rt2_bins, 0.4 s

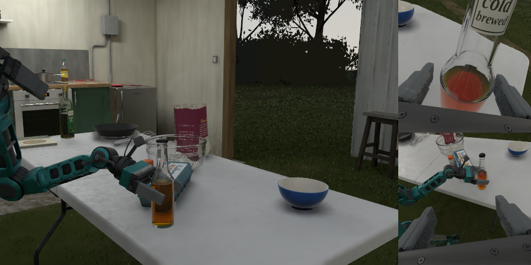R 318 -66 383, 22 83 -52, 97 -25 2, 94. L 519 259 95, 91 -24 -34, -26 -97 0, 94. Camera 713 -702 434, -12 98 -18, 99 12 1

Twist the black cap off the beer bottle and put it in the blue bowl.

0 128 128 128 128 128 128 0 128 128 128 128 128 128 123
